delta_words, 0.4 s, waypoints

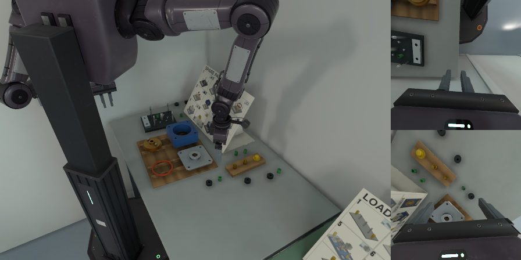R 91 685 762, 3 100 2, -24 3 -97, 110. L -447 668 1084, 0 100 0, -91 0 -41, 23. Base. Camera 1590, -1 61 79, 100 2 0

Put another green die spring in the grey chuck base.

R left 4 up 7 near 30 tipnear 1 cw 2 tipleft 2 L right 0 tipaway 0 B500500500
